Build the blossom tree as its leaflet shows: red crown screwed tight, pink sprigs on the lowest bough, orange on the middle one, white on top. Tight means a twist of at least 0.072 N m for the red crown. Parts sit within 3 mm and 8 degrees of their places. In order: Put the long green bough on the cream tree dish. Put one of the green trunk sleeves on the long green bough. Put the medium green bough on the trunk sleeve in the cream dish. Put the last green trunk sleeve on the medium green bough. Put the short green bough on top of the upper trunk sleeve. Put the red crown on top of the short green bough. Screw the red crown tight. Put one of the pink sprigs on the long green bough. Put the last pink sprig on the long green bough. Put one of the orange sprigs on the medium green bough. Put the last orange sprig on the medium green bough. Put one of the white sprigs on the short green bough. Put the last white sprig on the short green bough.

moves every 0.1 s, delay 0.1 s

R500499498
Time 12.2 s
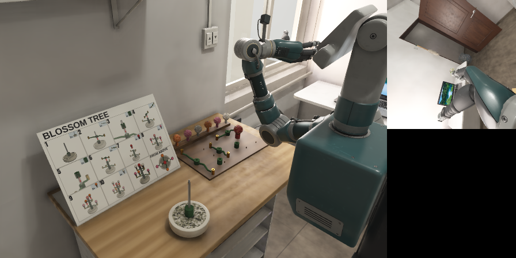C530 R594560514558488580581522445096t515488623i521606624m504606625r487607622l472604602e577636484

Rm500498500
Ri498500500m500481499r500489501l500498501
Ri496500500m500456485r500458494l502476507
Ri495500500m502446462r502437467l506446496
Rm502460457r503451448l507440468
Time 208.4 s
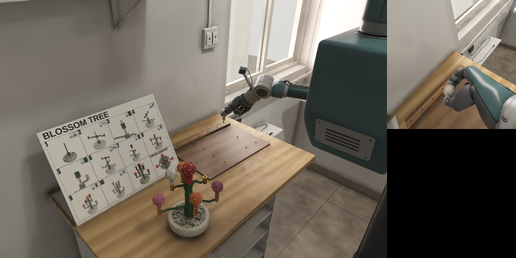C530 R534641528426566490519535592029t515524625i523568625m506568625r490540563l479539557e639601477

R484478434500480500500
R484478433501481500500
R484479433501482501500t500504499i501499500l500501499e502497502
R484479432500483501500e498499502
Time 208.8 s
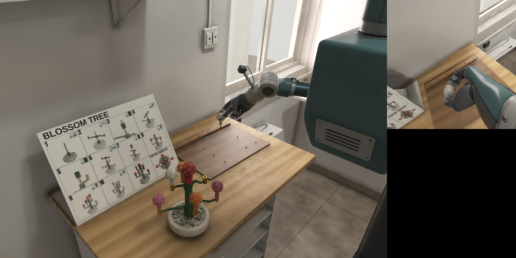C530 R528633501431566471494534594029t515524625i523568625m506568625r490540563l479539557e644599477

R484479433500483501500
R484481432501482501500
R484483431501482501500
R484484431501482500500
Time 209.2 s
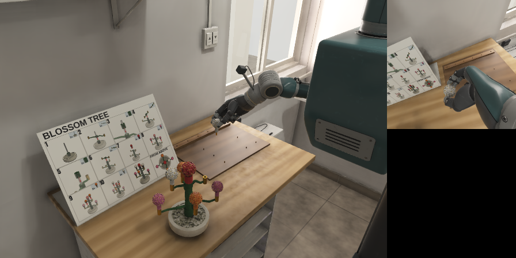C530 R522625473439566456471533590029t515524624i524568625m506568625r490540562l478540556e641601477

R484486431501482500500e472513499
R485489432500481500500e471513498
R487491434500482501500e469513496
R489493441501484501500e471513494
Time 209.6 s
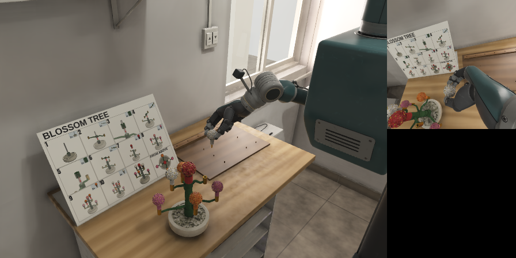C530 R517619445451566442449533580029t515524624i524568625m506568625r490540562l478540556e630607475

R491495451501486501500
R494498464500490500500
R496499477500493500500
R498499488
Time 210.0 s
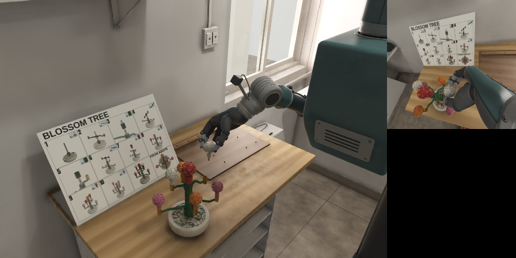C530 R514618427461566435436531570029t515524624i524568625m506568625r490540562l478540556e619612473

R499500495
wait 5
R500500498
hold
hold
R498500491
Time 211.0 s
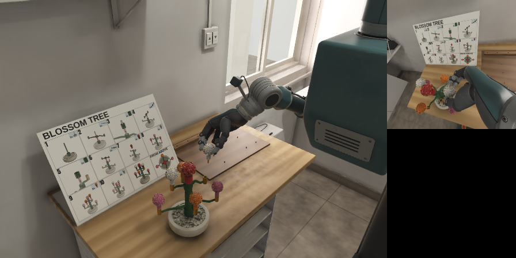C530 R514618426462566435435531569029t515524624i524568625m506568625r490540562l478540556e617612472

R497500484
R496501475
R496501472
R497500474
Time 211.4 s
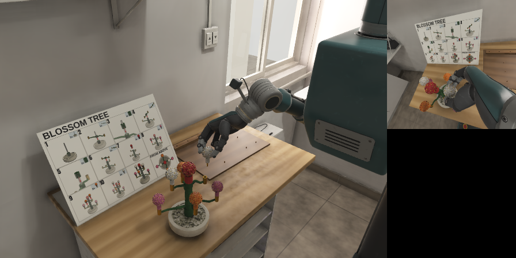C530 R513618420462566435435531569029t515524624i524568625m506568625r490540562l478540556e614615469

R497500480
R498503488
R499505494
R499505498
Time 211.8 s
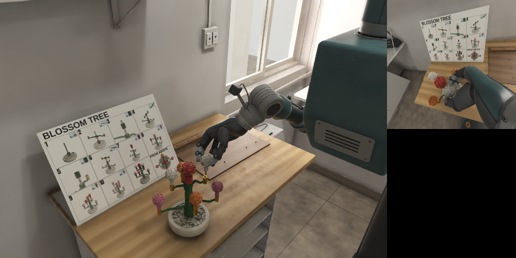C530 R512618412462566435435531569029t515524624i524568625m506568625r490540562l478540556e609618464

R499505498
R499505498
R500505499
R500504499
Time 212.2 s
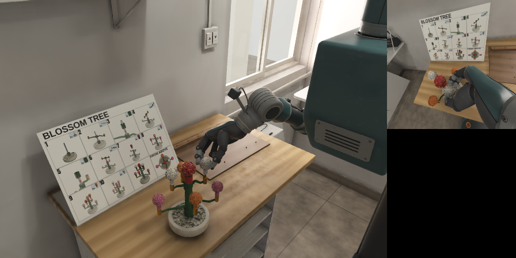C530 R511621412462565435435531569029t515524624i524568625m506568625r490540562l478540556e610619463

hold
hold
hold
R500502499
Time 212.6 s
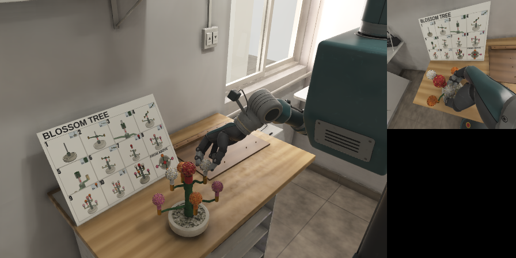C530 R511622412462566435435531569029t515524624i524568625m506568625r490540562l478540556e611619463

R500505499
R500507500
R500506500
Rt501503500i499498500m500498500
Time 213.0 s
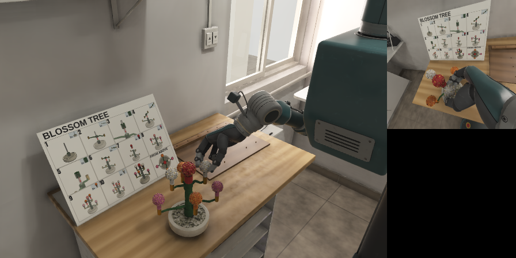C530 R511623412462566435435531569029t515524624i524568625m506568625r490540562l478540556e612619463

hold
hold
hold
Ri500499500m500499500
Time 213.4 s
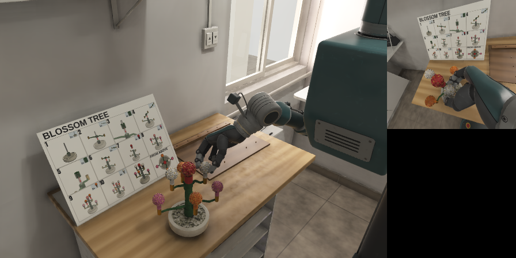C530 R511624413462566435435531569029t516524625i524568625m506568625r490540562l478540556e612619463

Rt500501500
Rt500499500i500501500m500501500
Rt500498500
Rt500498500i500502500m500503500
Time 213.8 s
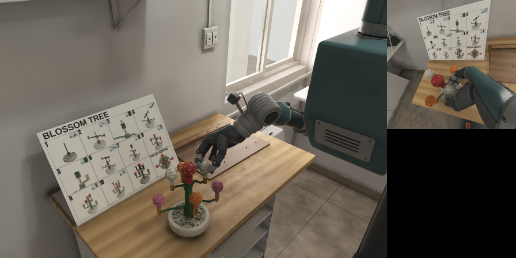C530 R511624413462566435435531569031t516523625i524569626m506569626r490540562l478540556e612619463

Rt500497500i500503500m500503500
Rt500494500i500507500m500507500r500500501l500500501
Rt500496500r500500502l500500502
Rl501499502
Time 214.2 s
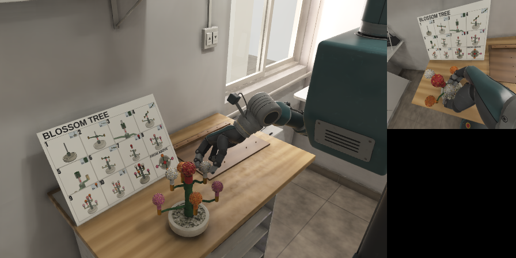C530 R511624413462566435435531569041t516519625i524574626m506574626r490540563l478540557e612619463

Rr500500502l501499502
Rr500500502
R503496503e502495507
R505491508t499500500
R509484515
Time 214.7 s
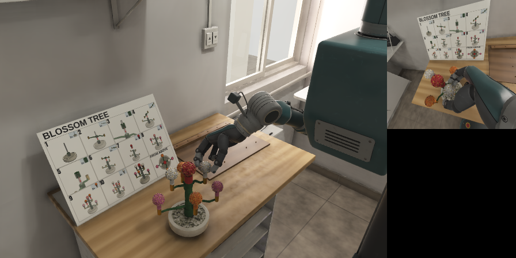C530 R512623414462566435435531569044t516517625i524576626m506576626r490540566l479539559e613619463

R513478520
R516472525
R518469528
R516471526
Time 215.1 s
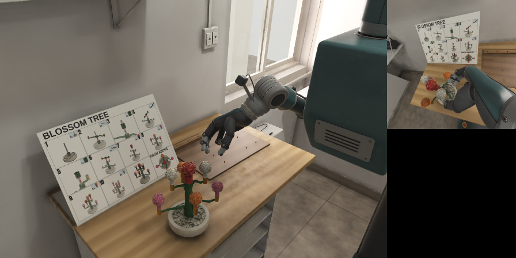C530 R517614423462566435435531569044t515517625i524576626m506576626r490540566l479539559e616614471

R514475522e514478521
R510482516e512482516
R507487510e509487511
R503494504
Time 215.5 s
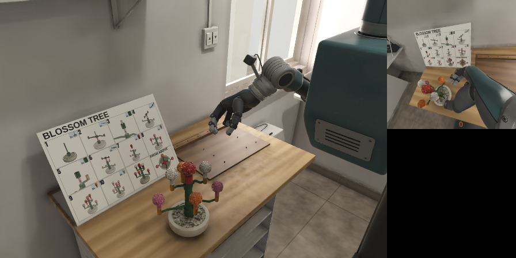C530 R523605432462566435435531569044t515517625i524576626m506576626r490540566l479539559e622605479

R501498500
hold
hold
Rt500495500i500505500m500505500
Rt500490500i500510500m500510500
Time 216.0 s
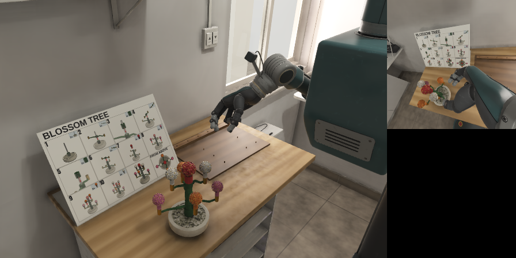C530 R523604433462566435435531569044t515517625i524577626m506577626r490540566l479539559e623604480

Rt500485500i500515500m500515500
Rt500483500i500516500m500517500
Rt500482499i500515500m500517500
Rt501486498m500514499
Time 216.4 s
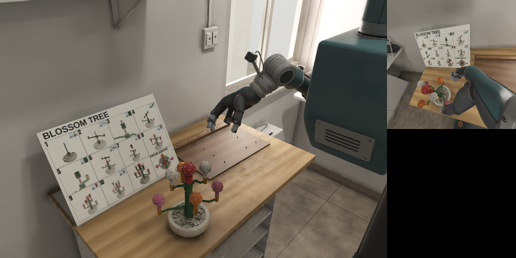C530 R523604433462566435435531569081t515499625i524595626m507595626r490540566l479539559e623604480

Ri500508498
hold
hold
hold
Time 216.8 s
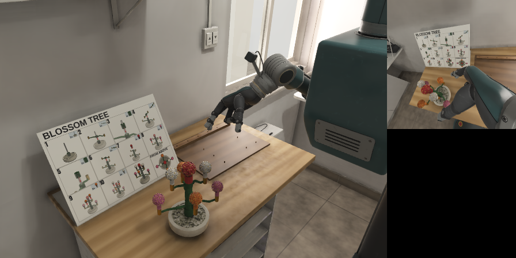C530 R523604433462566435435531569096t515488623i524603625m507606625r490540566l479539559e623604480

hold
hold
hold
hold
